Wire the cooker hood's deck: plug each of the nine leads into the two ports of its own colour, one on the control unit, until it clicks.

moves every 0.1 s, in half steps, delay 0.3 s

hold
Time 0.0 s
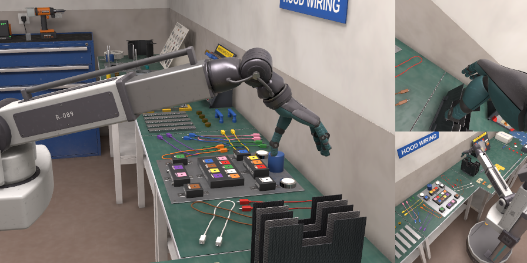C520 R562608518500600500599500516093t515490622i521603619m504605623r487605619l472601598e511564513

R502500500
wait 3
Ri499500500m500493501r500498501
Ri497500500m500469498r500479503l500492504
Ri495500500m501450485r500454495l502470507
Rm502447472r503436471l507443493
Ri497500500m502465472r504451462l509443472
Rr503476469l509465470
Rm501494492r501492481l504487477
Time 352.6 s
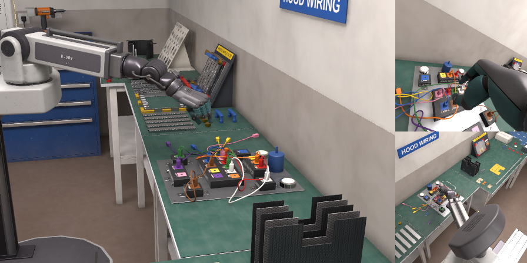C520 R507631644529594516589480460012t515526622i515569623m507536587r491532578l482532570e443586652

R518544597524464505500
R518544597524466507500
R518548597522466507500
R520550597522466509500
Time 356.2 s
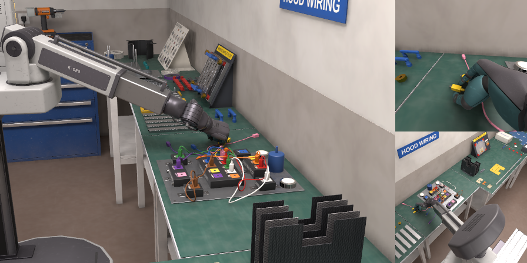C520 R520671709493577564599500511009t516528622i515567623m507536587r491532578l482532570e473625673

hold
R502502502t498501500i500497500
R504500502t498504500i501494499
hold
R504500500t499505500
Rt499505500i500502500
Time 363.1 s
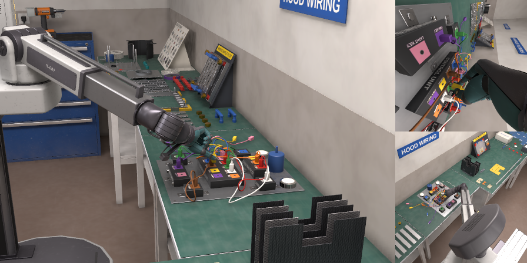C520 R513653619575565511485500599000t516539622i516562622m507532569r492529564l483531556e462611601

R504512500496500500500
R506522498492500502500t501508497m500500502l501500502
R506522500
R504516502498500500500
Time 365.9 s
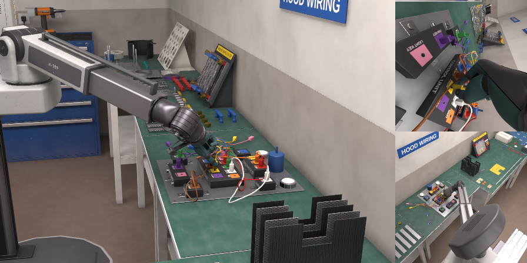C520 R514659620551586506484503599000t513540622i516562622m507533571r492529564l483531557e476608603

R510500502496500540500
R508500502496500540500t503512496i501490498
R508500502495500536500t503509497i501494499m500500501
R506500500495500528500t503510496i501493498r500500499l501500502
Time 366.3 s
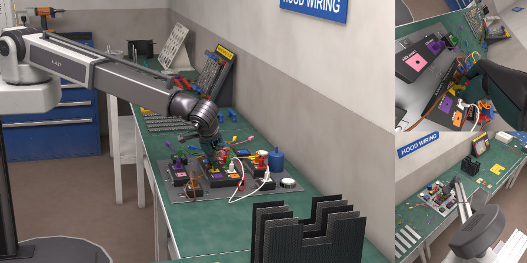C520 R515660619524597502484502599000t513540622i516562622m507533571r492529564l483531557e489604604

R502500500498500510500t503509497i501494499m500500502r499500500l501500503
R498500502500500494500t502509497m500500503r499500501
R498502502502500492500l501500503
Rt502510496i501491498
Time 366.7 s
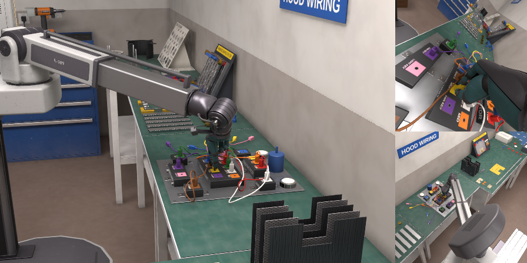C520 R515660619505600499483501599000t514540622i516563622m507533571r492529564l483531557e498604604

Rt502510497i501492499
Rt502511496i501491498m500500501
Rt503512496i502489498m500500499r500500497l501500500
Rt503514495i502488497l500500499
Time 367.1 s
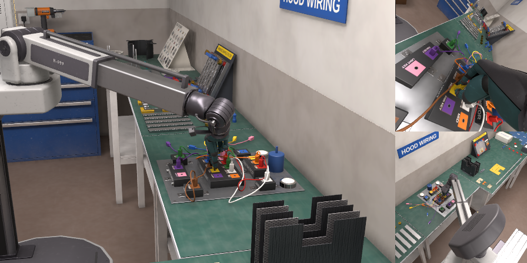C520 R515660619509600500484501599000t514540622i516563622m507533573r492529567l483531559e497604604

Rt503517493i502484496m500500499
R502504500t504524488i503477492
R502506500t505526487i504475491m500500499r500500498l501500500
R502508500
R500512500m500500499r500500498l501500500
R500512498
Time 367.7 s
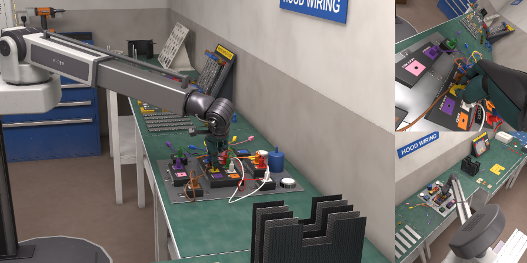C520 R515660619509600500483501599000t513541622i516562622m507533571r492529565l483531558e497604604

R502510498
hold
R502510500
hold
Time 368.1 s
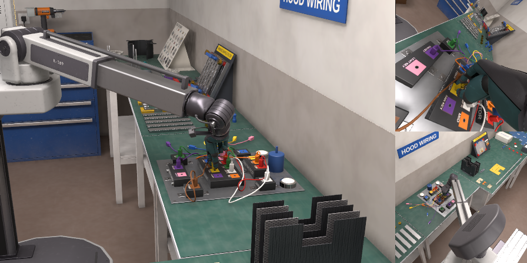C520 R515660619509600500484501599000t510542621i522561622m507533571r492529564l483531557e497605604

hold
Rt513522489m500499499
hold
hold
Rt512520491
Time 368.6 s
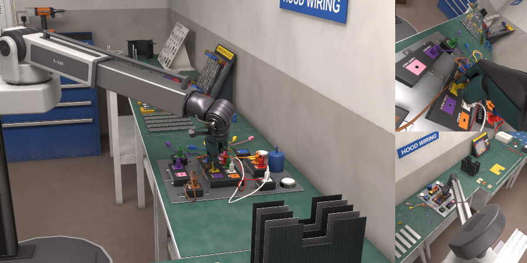C520 R515660619509600500484501599000t510542621i522561622m507533571r492529564l483531557e497605604

hold
hold
hold
hold
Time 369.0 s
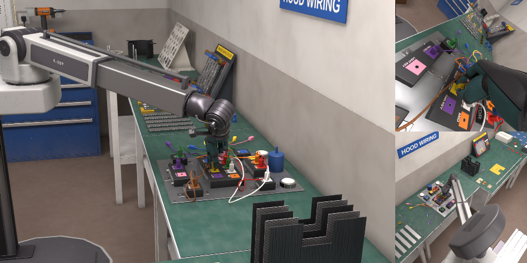C520 R515660619509600500483501599000t511542621i522561622m506533571r492529564l483531557e497605604

hold
R506512502t516520491
R508514506
R504516506
R500516502t512522490
R500514498
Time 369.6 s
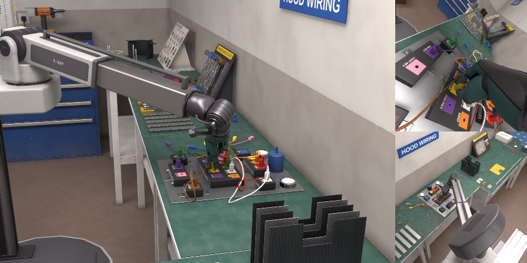C520 R515661619509600500483501599000t515540622i522561622m507533570r492529564l483531557e498605604

R500514498t508522489
R502514498
hold
R502514500
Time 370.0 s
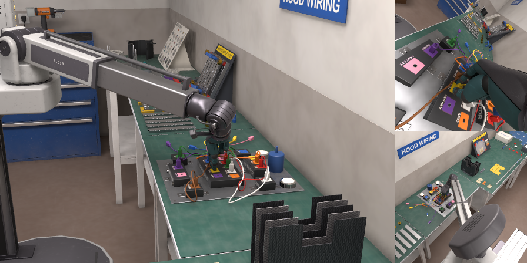C520 R516661620509600500483501599000t520539623i521561622m507532570r492529564l483531557e498606604

hold
R500514500
hold
hold
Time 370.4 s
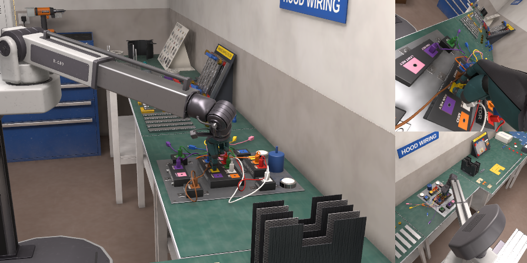C520 R516661620509600500483501599000t520539623i521561622m507532570r492529564l483531557e498606604

R502510500t494489499i493504500m500505520r499503514l499502513
R502506500t492484499i493509501m499507522
R502502500t492482498i493511500m499508520r499502510
R500496500t497491500i495508500m499507512
R500496502t501499500i499501500m500504507
R500496502t502503501m500503505l501500501
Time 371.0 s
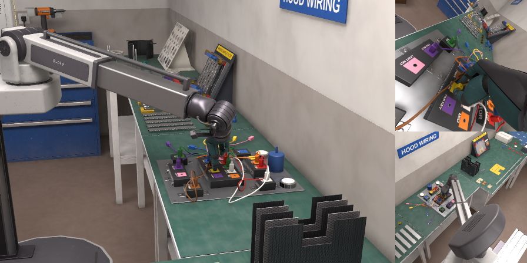C520 R516662620509600500483501599008t515529622i515567623m506536587r491531577l482532568e498606604

R502492502i500498500m500501501
R502484502m500500499
R500474502i500499500m500499497l500500501
R500466502m500498496
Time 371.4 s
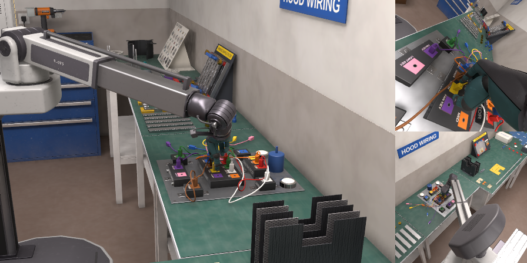C520 R516661620508600500484501599015t514525622i515570623m506540594r491531578l482532570e498605604

R500464500m500497495
R500470500m500497495
R502482500
hold
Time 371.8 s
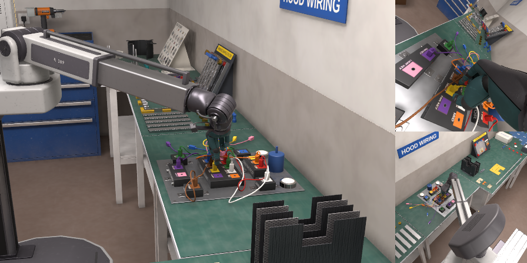C520 R516655620509600500484501599014t515526622i515569623m506539592r491531578l482532570e498600605

hold
hold
hold
R500482508
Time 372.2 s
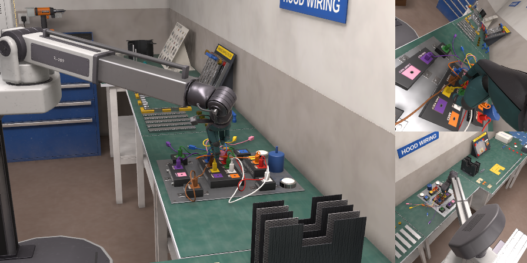C520 R516651620509600500483501599012t515526622i515569623m506536587r491531578l482532570e498597605

R503462516500502500500
R505456534498520508500
R508462550499540516500
R510472560501550516500
R511480564501552514500
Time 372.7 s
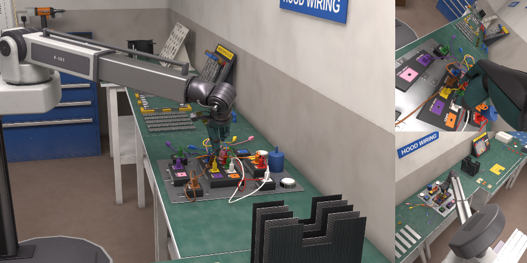C520 R516646622508600500486501599012t515526622i515569623m506536587r491531578l482532570e497591608

R511486564500554506500
R508490562502554502500
R509492566508550508500
R511496574515548515500
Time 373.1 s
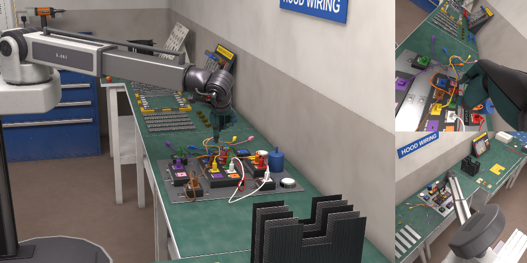C520 R517641633497600498517502598012t515526622i515569623m506536587r491531578l482532570e495588616

R515500577517544523500
R515502577519542527500
R513504578521544521500
R511508578519550515500
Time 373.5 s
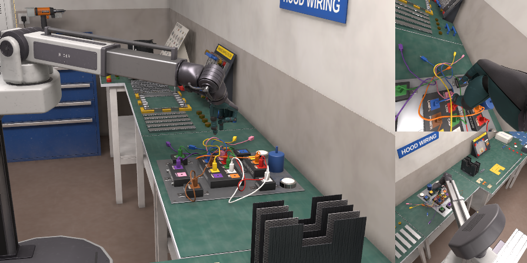C520 R519639648490599506553500585012t515526622i515569623m506536587r491531578l482532570e489587629

R509510578516552511500
R509512578516552509500
R509516576518552507500
R509520576520552505500
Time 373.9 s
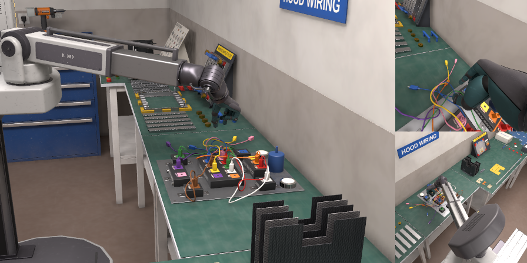C520 R522640667479594527581501559012t515526622i515569623m506536587r491531578l482532570e487591644

R507524574520552503500
R507528572520552501500
R509534570520552499500
R509540566520550499500
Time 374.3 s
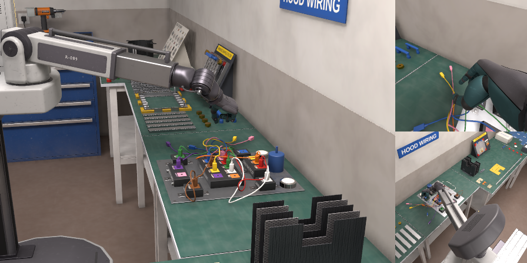C520 R524643683486589543596501529012t515526622i515569623m506536587r491531578l482532570e480595655

R508546558518548497500
R510548548516542495500
R509546534510526498500
R511542520
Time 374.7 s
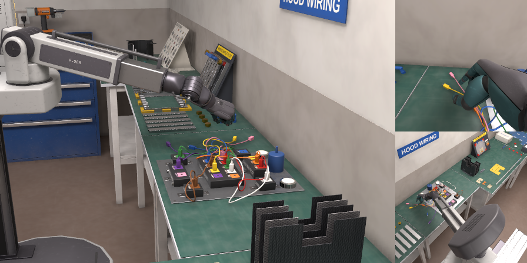C520 R526651700508580559599500487012t515526622i515569623m506536587r491531578l482532570e469607675

R512534510500502500500
R510526504
R506516502
hold
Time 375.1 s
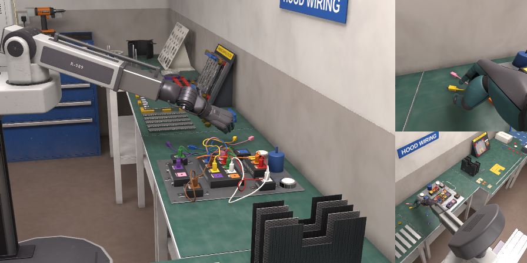C520 R528659706518576562596500471012t515526622i515569623m506536587r491531578l482532570e468615681

hold
hold
hold
hold
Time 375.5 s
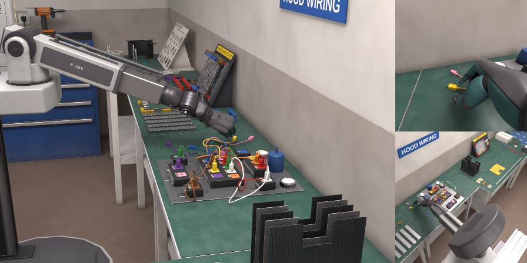C520 R529663707519576562596500471012t515526622i515569623m506536587r491531578l482532570e469618682

hold
R520512511500492500500t500501500i500497500
R537526523500486500500t501506499i501493499m500500499r500500498l501500500
R537530523500486500500t500501500i500499500m500501500r500500499
R525526515500492500500t500501500m500500501
R512522506m500500501l500501501
R506518500
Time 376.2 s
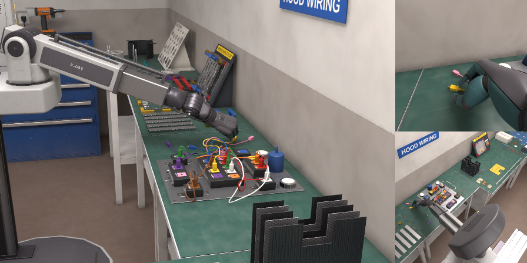C520 R534666710514577563597500477007t515529622i515564622m506536586r491531578l482532570e476622682

R504514500
R504512500
R502508500
hold
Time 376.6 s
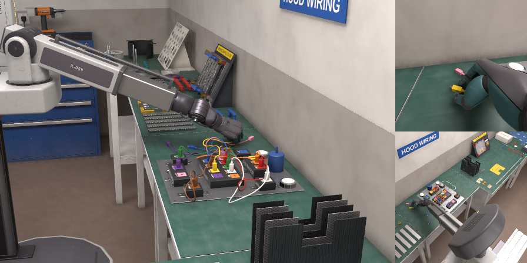C520 R536671711513576563598500480009t515528622i515567623m506536587r491531578l482532570e479625683

hold
R500502500t498503500i501496499
R500498500t498504500i501494499
Rt498504500i500497499
Rt499504500i500502500
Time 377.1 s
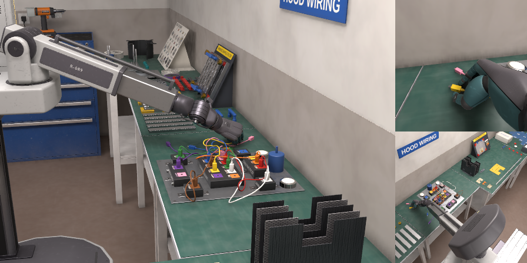C520 R536671711513576563598500480008t517529622i515566623m506536587r491531578l482532570e479626683

R500500500t499504500
Rt500504500i500503501
Rt499504500i499507501
Rt500504500
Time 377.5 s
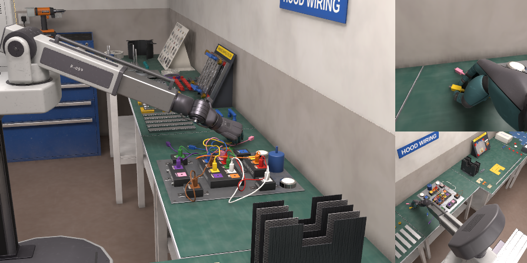C520 R536671711513577563598500480002t515534622i516564622m506536587r491531578l482532570e479625683

Rt500504500
Rt500504500i500502500
Rt499504500
Rt499504500
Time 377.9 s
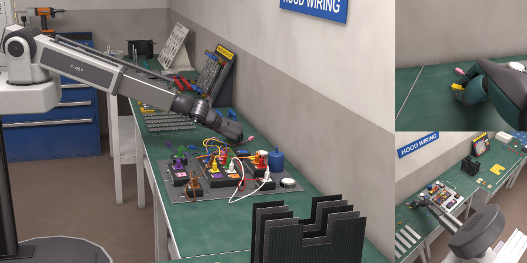C520 R536671711513577563598500480001t516538622i515571623m506536587r491531578l482532570e479625683

Rt499504500m500500499
Rt499505500
Rt499505499
Rt499506499
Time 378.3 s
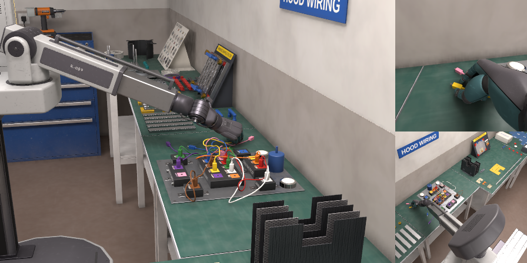C520 R536671711513577563598500480000t516540623i515572623m506537587r491531578l482532570e479625683

Rt499506499
Rt499506499
Ri500498500
Rt500508496i501491499m500498498l501500500
Rt500515493i501485498m500498496r500499496l501499497
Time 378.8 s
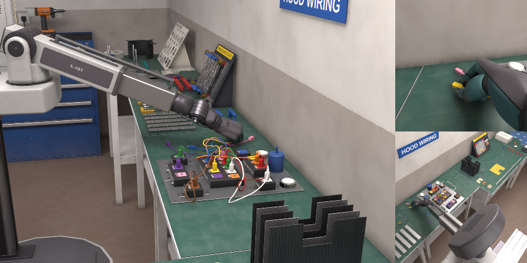C520 R536671711513576563598500480000t516542624i515572623m506538587r491531578l482532570e479625683

Rt501516492i502485497l502499496
Rt500510496i501492499m500498496r500499496
Rt499510496i501492499m501498496r500499496l502500496
Ri501491498m501498496r500499496l501499496
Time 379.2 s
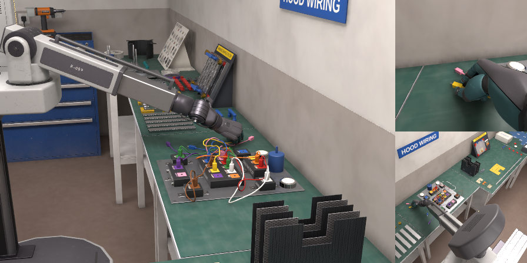C520 R536671711513577563598500480000t517544622i515567623m506538586r491531576l482532567e479625683

Rt499512495i501490498m500498496r500499496l501499496
Rt500513495m500498496r500499496l501499496
R502496500t500515494i502487498m500498496r500499496l501500497
R502484498t501519491i503483496m500498496r500499496l501500497
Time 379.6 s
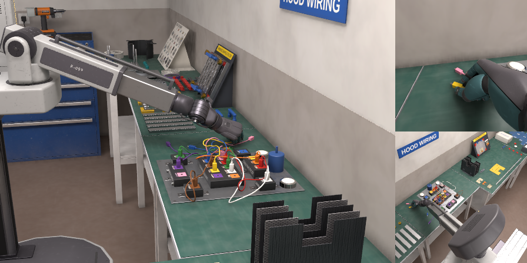C520 R536671711513577563598500480000t517544623i515567623m506537583r492530572l483531562e479625683

R500468494498500500500t501520490i503481495m500499496r500499496
R499448486492500502500t501521490i503481495m501499496r500500496l500501498
R501434478484502505500i502480495m501499496
R501428466470504507500t501521489i503480495m501499496r500500497
